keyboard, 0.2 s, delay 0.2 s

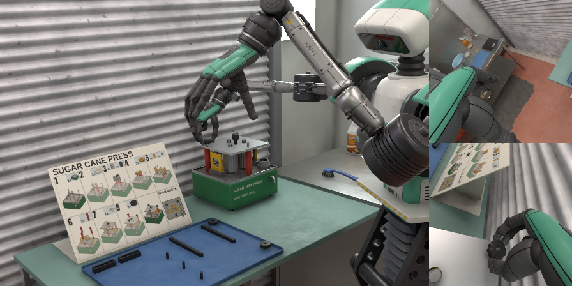R -48 507 1899, -1 100 0, -93 -1 -37, 28, tips 15 25 124, 24 68 126, 7 68 125, -9 40 66, -21 39 59. L 7 213 964, 0 100 0, 98 0 19, 96, tips 15 12 123, 21 -106 124, 4 -106 125, -13 -107 122, -28 -104 102. Base. Camera 739, -1 26 96, 100 4 0

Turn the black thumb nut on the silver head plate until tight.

R> f1 e15 x17 thumb 1 3 -1 index -1 -2 -1 middle 0 -3 -1 ring 1 0 -2 little 1 0 -2
